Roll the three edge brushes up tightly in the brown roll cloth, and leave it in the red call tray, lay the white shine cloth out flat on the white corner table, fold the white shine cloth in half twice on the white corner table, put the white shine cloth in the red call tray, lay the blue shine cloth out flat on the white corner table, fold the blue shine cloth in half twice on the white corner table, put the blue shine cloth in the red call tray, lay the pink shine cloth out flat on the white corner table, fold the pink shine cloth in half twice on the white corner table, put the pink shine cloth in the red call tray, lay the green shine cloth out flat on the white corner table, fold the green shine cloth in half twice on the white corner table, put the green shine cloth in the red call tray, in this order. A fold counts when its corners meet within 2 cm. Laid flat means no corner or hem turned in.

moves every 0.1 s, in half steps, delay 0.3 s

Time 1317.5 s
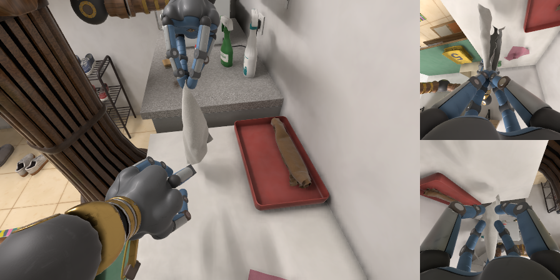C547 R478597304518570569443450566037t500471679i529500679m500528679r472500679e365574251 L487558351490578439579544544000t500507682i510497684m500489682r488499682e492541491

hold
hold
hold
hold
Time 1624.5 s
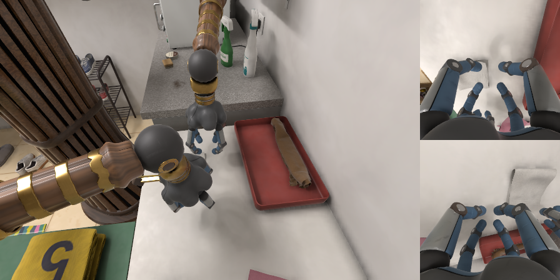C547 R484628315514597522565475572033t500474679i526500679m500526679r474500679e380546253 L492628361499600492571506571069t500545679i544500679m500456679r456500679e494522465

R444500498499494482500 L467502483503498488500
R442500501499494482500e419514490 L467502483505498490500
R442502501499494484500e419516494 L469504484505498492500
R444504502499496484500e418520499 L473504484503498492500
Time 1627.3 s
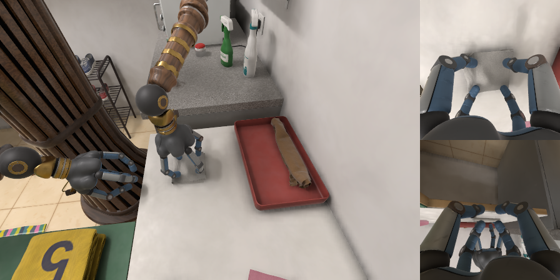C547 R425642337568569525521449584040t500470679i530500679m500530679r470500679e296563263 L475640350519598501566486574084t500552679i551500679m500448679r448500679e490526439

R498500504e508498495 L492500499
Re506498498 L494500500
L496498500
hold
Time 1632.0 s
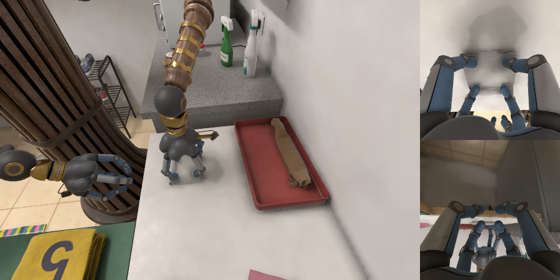C547 R420644337568569526521449584040t500470679i530500679m500530679r470500679e293559262 L474642349500600500575500434084t500552679i552500679m500449679r448500679e490524441

L498504504498462500500m500499501
L498504504498462500500i501499501m500498501e500504500
L498504504500462500500m499498501
L498504502500462502500i501498501
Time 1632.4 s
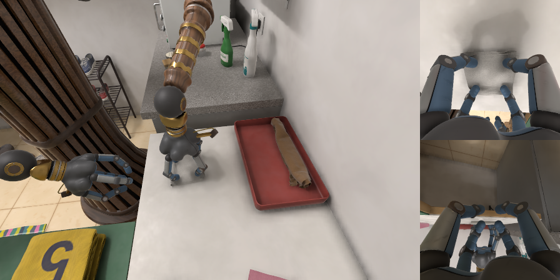C547 R420644337568569526521449584040t500470679i530500679m500530679r470500679e293559262 L474642349500600500586500449083t500552679i551501678m501449679r448500679e490525441

L498504502498462502500
L500504504498462500500e500504500
L498504504500462500500i501498501m498498501
L496504502500462500500
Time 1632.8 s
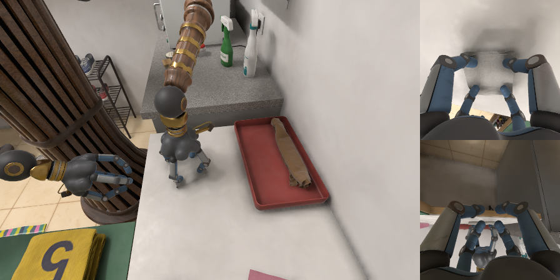C547 R420644337568569526521449584040t500470679i530500679m500530679r470500679e293559262 L474642349500600500597500475084t500552679i552501679m501449679r448500679e490525441

L498504502498460500500
L498504504498460500500m498498500e500504500
L498504504500462500500
L498504502500462500500
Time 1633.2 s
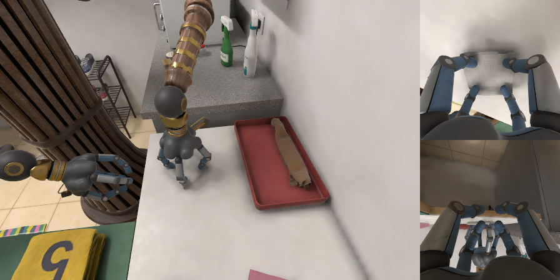C547 R420644337568569526521449584040t500470679i530500679m500530679r470500679e293559262 L474642349500600500600500504084t500552679i551500679m500448679r448500679e490526441

L498504502498462500500i502499500
L496504502498462500500m499499500e500504500
L492504503498462500500
L486504503500462500500i502499501
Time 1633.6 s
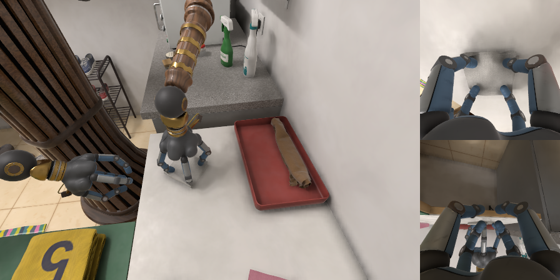C547 R420644337568569526521449584040t500470679i530500679m500530679r470500679e293559262 L474642349500600500595500532084t500552679i551500679m500448679r448500679e490526441

L484504503500460500500
L482504501500460500500i502499501e497506492
L482504501498462500500e497504492
L484504501498466500500m500499501e500504496
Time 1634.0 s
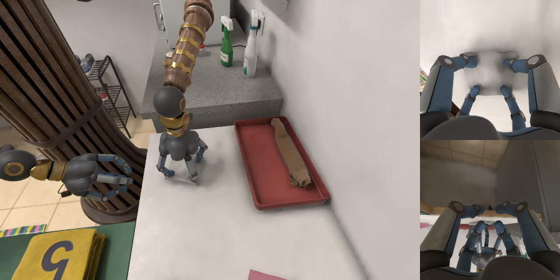C547 R420644337568569526521449584040t500470679i530500679m500530679r470500679e293559262 L472642349500600500582500558084t500552679i552500679m499448678r448500679e490526441

L490504503500478500500
hold
R500496502 Lm500498501
hold
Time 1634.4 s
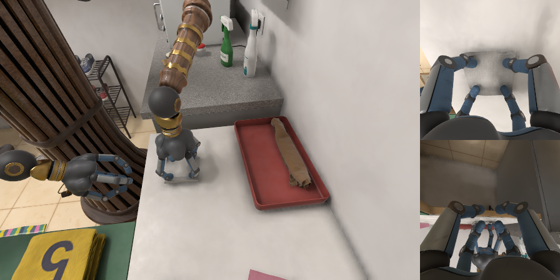C547 R419645337568569526521449583040t500470679i530500679m500530679r470500679e293559262 L469642349499600501566500575083t500551679i551500679m500449679r448500679e490526440

hold
L492504503498486498500
L486504503498472498500
L484504503500468500500i502500501
L486504501500468500500t500501500e497502490
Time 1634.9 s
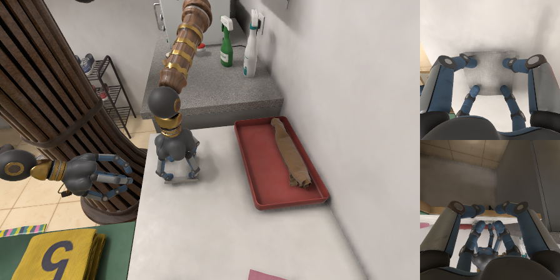C547 R420644337568569526521449584040t500470679i530500679m500530679r470500679e293559262 L469642349499600500565500576084t500552679i552500679m500449679r448500679e490526440

L486504501498468498500
L486504501500468498500
L484504503500468500500
L484504503500468500500
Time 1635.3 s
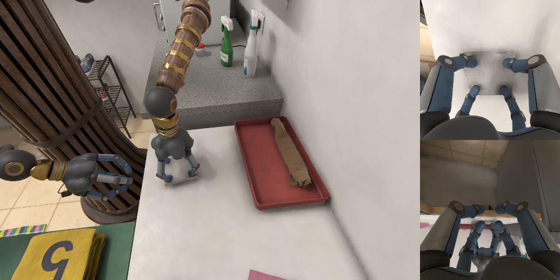C547 R420644337568569526521449584040t500470679i530500679m500530679r470500679e293559262 L466642348499600500545500589084t500552679i552500679m500449679r448500679e490526440

L486504501500468498500m500497501
L486504501498466498500i502498500m500497500e497500490
L486504501498466498500e497504492
L486504501500468498500e497510492
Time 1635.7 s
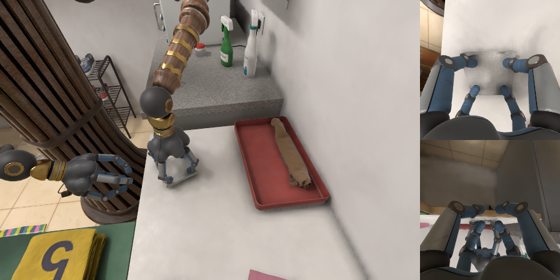C547 R420644337568569526521449584040t500470679i530500679m500530679r470500679e293559262 L464642349499600500522500597084t500552679i552501679m500449679r448500679e490527439

L486504501500468500500i502499501e497508492
L484504503500468500500e497508492
L484504503500468500500m499499501e497506492
L484504501500468500500
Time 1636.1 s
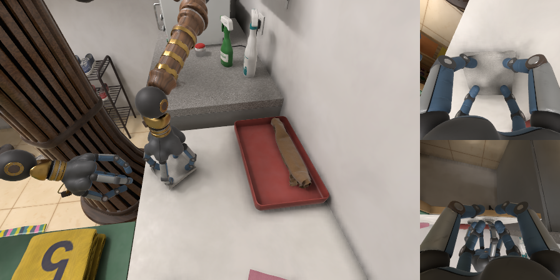C547 R420644337568569526521449584040t500470679i530500679m500530679r470500679e293559262 L461642348500600500498500600085t500552679i551500678m500448679r448500679e489527439

L486504501500468498500
L486504501500466498500i503500501
L486504503500466500500
L486504503500468500500e497506492
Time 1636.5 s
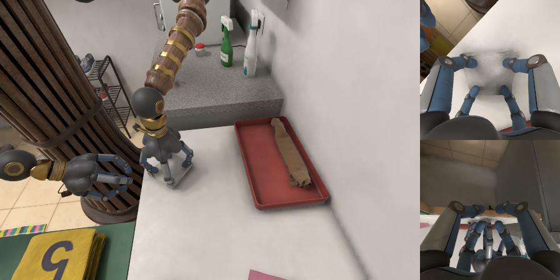C547 R420644337568569526521449584040t500470679i530500679m500530679r470500679e293559262 L458642348500600500474500597085t500552679i551499679m500448679r448500679e489528438

L486504503500468500500m499500500e497504492
L484504501500468500500e497508492
L484504501500466500500e498512494
L486504503500466498500e498510494
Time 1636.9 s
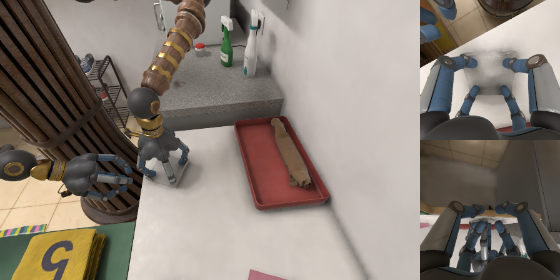C547 R420644337568569526521449584040t500470679i530500679m500530679r470500679e293559262 L456642348500600499451501587085t500552679i551500679m500447679r448500679e489529437

L486504503500468498500t500501501m500500501e498510494
L486504503500470500500i503500501e497506492
L484504501500480500500
L484504501
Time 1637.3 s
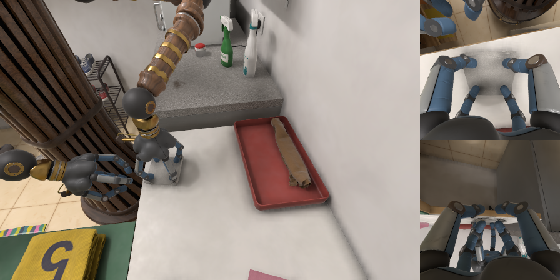C547 R420644337568569526521449584040t500470679i530500679m500530679r470500679e293559262 L453642348500600499431501572084t500551678i551500679m500448679r448500679e489530437

L482506501m500500499
L482506501i503501501
L482504501
L484504503t500502501
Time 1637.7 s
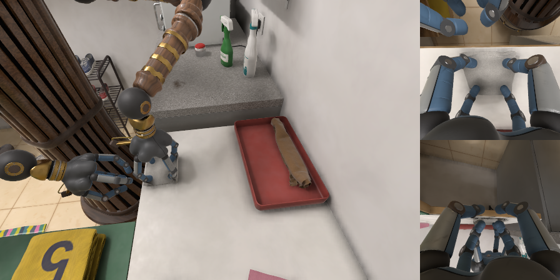C547 R420644337568569526521449584040t500470679i530500679m500530679r470500679e293559262 L450642347500600499423501564083t500551679i552499679m500448679r448500679e488530436

L488506503t500503501i503502501
hold
Lm501499501
hold
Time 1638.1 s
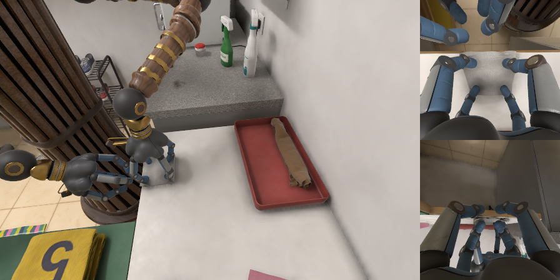C547 R420644337568569526521449584040t500470679i530500679m500530679r470500679e293559262 L447642347500600499423501564083t500551679i552499679m500448678r448500679e488531435

Li503502501
hold
Lt500503500
R496500496 L496506498
R493502489 L494506494t500503500
R491502483 L491504491
R488502481 L491504491
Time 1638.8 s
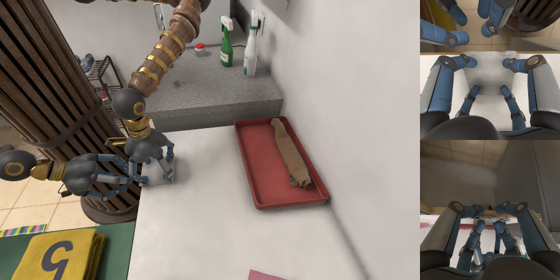C547 R420644337568569526521449584040t500470679i530500679m500530679r470500679e293559262 L447642347500600499423501564084t500552679i552500679m500449679r448500679e488531434

R488502479 L493506491m500498500
R488504481 L493506491t500501501
R493502485 L491504491
R495502488t500499500i501500500m500501500r499500500 L491504491
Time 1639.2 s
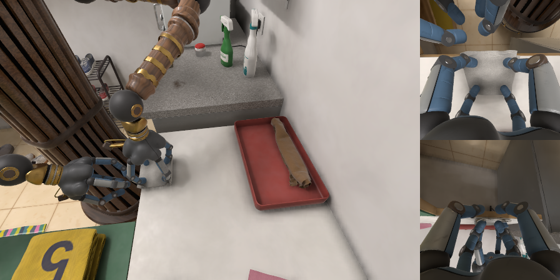C547 R418645333568569526521449584040t500470679i530500679m500530679r470500679e291554261 L446642345500600499423501564085t500553679i552501679m500449679r448500679e487532432

L493506489i503499501e492498481
R498498500 L495506490t500500501i503499500m499497501e493502483
L496504494e495502488
R500498500 L498502500t500499500i501499500m500498501e498502494
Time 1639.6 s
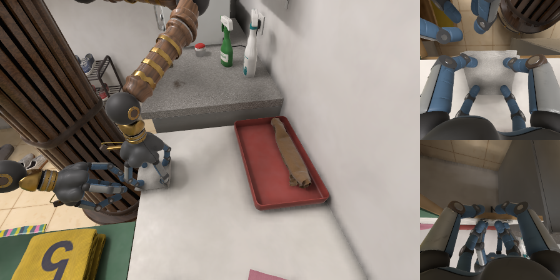C547 R416646329568569526521449584040t500470679i530500679m500530679r470500679e290551261 L444642342500600499423500564085t500553679i552501679m500449678r448500679e486532429

L500492504t500495498i494500499m500505499r506500499
R500498502 L502480506t500492498i489500498m500510498r510500498
R502496504 L502472506t500491497i486500497m500513497r513500497
Rt500497500i503500500m500503500r497500500 L503470508500502498500t500491498i487500497m500513497r513500497
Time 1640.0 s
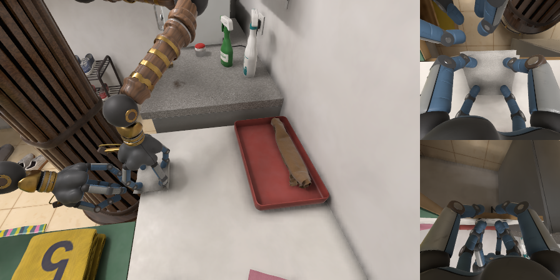C547 R416646329568569526521449584041t500469679i531500679m500531679r470500679e290551261 L444642341500600499423500564084t500552680i552500679m500449679r448500679e486531429

R502496504t500496500i504500500m500504500r496500500 L504474522504514496500t500502501i505500502m500496502r496500502
R502496504500502502500 L502484528507520493500m500492503
Li509500503
R500498502498500500500 L498498504
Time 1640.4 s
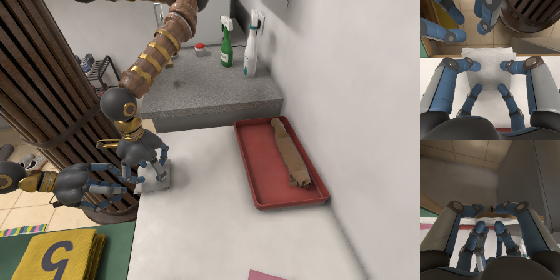C547 R417645329568569526521449584044t500468679i532500679m500532679r468500679e291551260 L445636342501600499424501566060t500542677i538500676m500462676r462500676e487527431

Le498498494
hold
hold
Rt500499500i501500500m500501500r499500500 L499492516504512496500i498500500m500502500r502500500
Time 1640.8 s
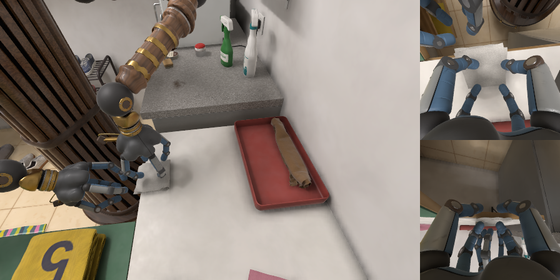C547 R417645329567570525521450584049t500466679i534500679m500534679r466500679e291551260 L445635345504600502430501571074t500547679i547500679m500453679r453500679e486526430

R500500504t500497500i503500500m500503500r497500500 L500486530505524492500t500494500i493500500m500507500r507500500
R502502504 L501484536507528491500t500489500i488500500m500512500r512500500
R502502506 L501486536507526491500t500489500i494500500m500506500r506500500
R504502506 L503486534507526491500t500496501i494500500m500506500r506500500e498470496
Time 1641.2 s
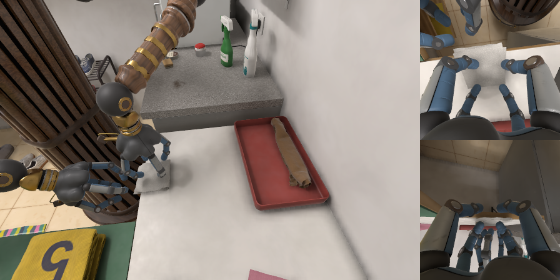C547 R417645329567570525521450584050t500465679i535500679m500535679r465500679e291551260 L445634347506600504434501575074t500547679i546500679m500454679r454500679e486523430

R504502506m500501500r499500500 L501486536509528491500t500499500i497500499m500503499r503500499
R504502506 L501486536509528491500i499500500m500501500r501500500
R504502506t500498500i503500500m500503500r497500500 L501486534507526491500t500502500i502500500m500498500r498500500
R507500509500502500500t500497500m500503500r497500500 L501486536507526491500r497500500
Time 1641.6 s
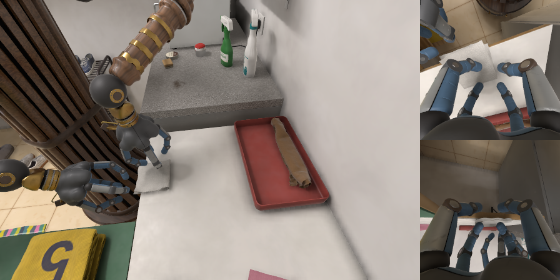C547 R418646330567570525521450584055t500463679i537500679m500537679r463500679e293553260 L446631355514599507451501587055t500537679i537500679m500463679r463500679e486517430

R509500513500504502500t500497500i503500500 L501488536509526491500t500501500i501500500m500499500r499500500
R514500519498506502500 L500492530509526491500t500499500e493476489
R518498523498508502500 L500496524507526491500t500498500i498500500m500502500r502500500e491476485
R520498524498510502500e530540500 L498498522507526491500t500497498i495500498m500505498r504500498
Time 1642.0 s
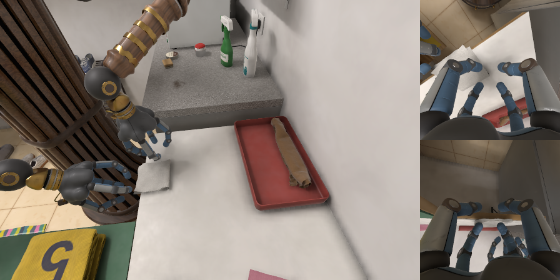C547 R420646331567570524522449583060t500460679i540500679m500540679r460500679e294556261 L447628362522597509471498596057t500538679i538500679m500462679r462500679e486512431

R520498526498510504500e544534493 L498498522507528491500t500498500i498500500m500502500r502500500
R522500526498510504500e544540498 L500496524509528489500t500497499i496500499m500504499r504500499
R522500524498508502500e542534497 L500498524509526489500t500494498i492500497m500508497r509500497
R518498519500506502500 L496498524507526491500t500501500i500499500m501500500r499500500
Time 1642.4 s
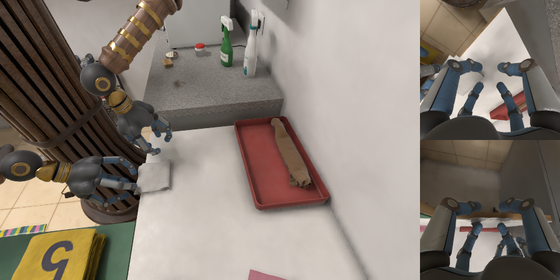C547 R424646335567572520528451582062t500459679i541500679m500540679r460500679e300565261 L447628367530595509491494599052t500536678i535500678m500465678r465500678e485507429

R515498513500504502500 L498496524507526491500t500497499i495500498m500505498r505500498
R515498509 L498496524507526491500t500502502i503500502m500497502r497500502
R514498505 L498498524507526491500t500500501i499500500m500501500r501500500
R514498503 L500498522507526491500t500494498i491500497m500509497r509500497
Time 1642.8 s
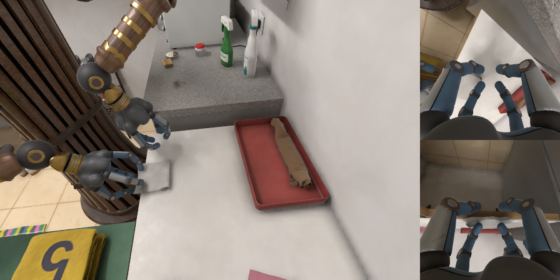C547 R429647339566573516534452580062t500459679i541500679m500541679r460500679e307571261 L448627372538592508511487599045t500533677i531500677m500469677r469500677e483504426

R514498505 L498498522507526491500t500497500i498500501m500502501r502500501e491484487
R514500505 L498498524507526491500t500497499i497500499m500503499r502500499e489484485
R512500503 L498498522507524491500t500493497i491500496m500509496r509500496
R510498501 L499498516506514494500t500502501i502500501m500498501r498500501
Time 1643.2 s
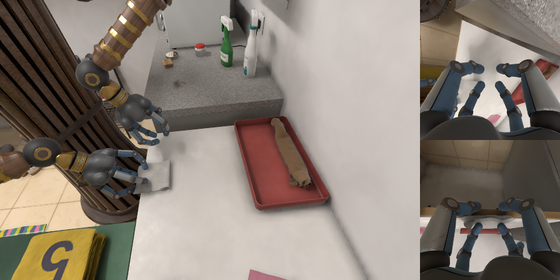C547 R432646340566573516534452581062t500459679i541500679m500541679r460500679e311573261 L448627377545589504530481593037t500530677i527500676m500473676r473500676e481501424

R508498503 L501498508502504498500t500497499i495500499m500505499r505500499
R504498504 Lt500504503i507500504m500493504r493500504
R502498502 Lt500499500i499500500m500501500r501500500
R500500502 Lt500503502i506500503m500494503r495500503
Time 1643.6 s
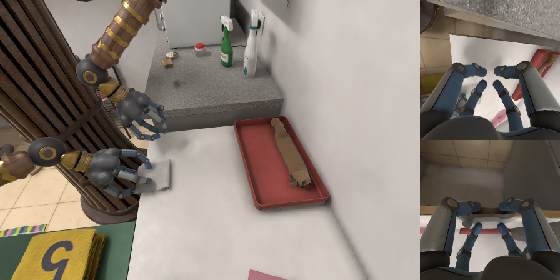C547 R435647340566573516534452581062t500459679i541500679m500541679r460500679e314574260 L448626380550586501542475587032t500528677i524500676m500476676r476500676e480499422

R500504502
R500506502
R498504502
R498502502 Lr499500500
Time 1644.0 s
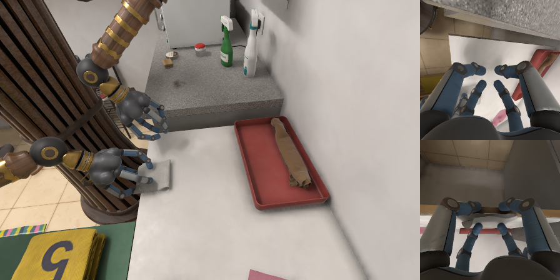C547 R436647340566573516534452581062t500459679i541500679m500541679r460500679e314574261 L448626380550587501542475587036t500529678i527500678m500473678r473500678e480499422

hold
R498500502
R494500502
R492500503
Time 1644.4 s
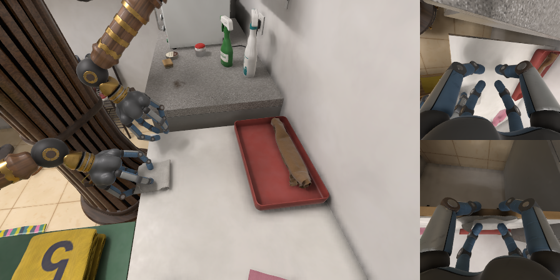C547 R436648340566573515534452581062t500459679i541500679m500541679r459500679e314575261 L448626380550587501542475587040t500530679i530500679m500471679r471500679e480499422

R492500503
R492498503
R492498501
Rm501500499
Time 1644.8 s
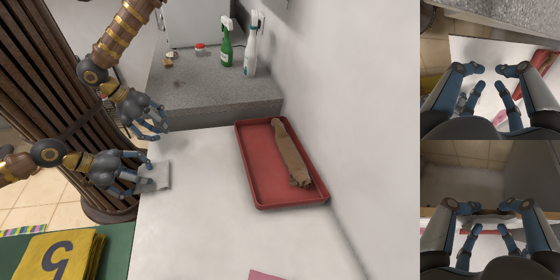C547 R434648340566573515534452581062t500459679i541500679m499541679r459501679e313574261 L448626380550587501542475587040t500530679i530500679m500471679r470500679e480499422

hold
hold
hold
Rm500500501
R498496502
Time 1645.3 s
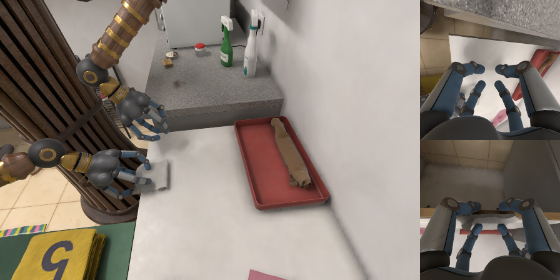C547 R434648340566573515534452581062t500459679i541500679m500541678r459500679e312574261 L448626380550587501542475587040t500530679i530500679m500471679r470500679e480499422

R498492502r501498499
R500490500r501499500
R500492496502498500500
R497496490506494502500
R497496486508492503500r500501500
R499496484508490503500
